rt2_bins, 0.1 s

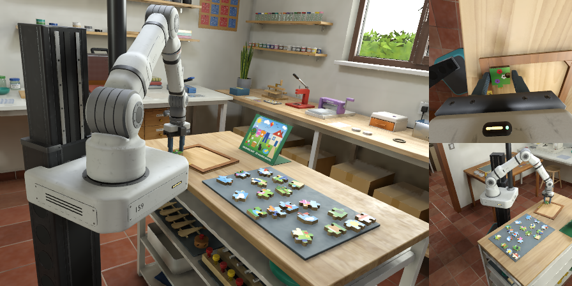R -119 538 26, 0 0 -100, 29 96 0, 50. Base. Camera 617 -569 507, -42 85 -31, 88 47 8

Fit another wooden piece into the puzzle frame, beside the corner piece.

0 129 128 134 128 128 128 122 128 128 128
